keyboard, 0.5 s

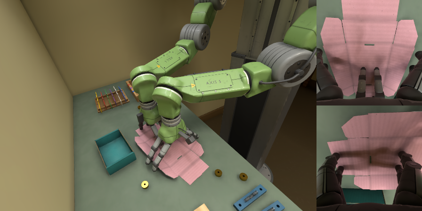R -77 478 455, 0 100 0, 62 0 -79, 126, tips 18 -74 146, 18 74 147, -18 74 147, -18 -74 146. L -2 480 365, -1 100 -1, -79 -1 -62, 126, tips 18 100 127, 18 -102 129, -18 -102 129, -18 102 129. Base. Camera 491, -7 59 80, 99 13 0

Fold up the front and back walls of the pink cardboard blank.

R> f1 x9 thumb 0 1 1 L> f6 thumb 0 -9 7 index 0 9 6 middle 0 8 6 ring 0 -8 5
